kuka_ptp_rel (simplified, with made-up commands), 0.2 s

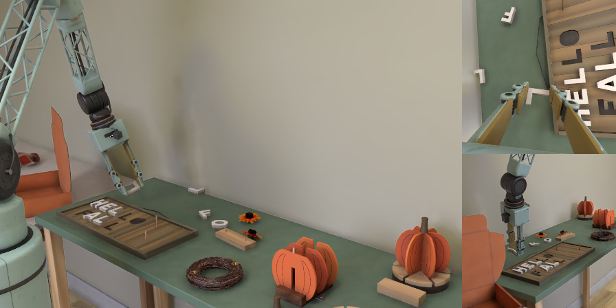R joints -34 41 117 -47 25 2, 671 307 89, 23 -22 -95, -93 23 -28, 53. Torso joints 222. Camera -455 -1296 760, 69 67 -28, 69 -73 -3

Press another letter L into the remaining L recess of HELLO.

PTP_REL {A1 2.76, A2 -0.36, A3 -0.87, A4 15.68, A5 0.41, A6 0.02}
GRIP(43.4)
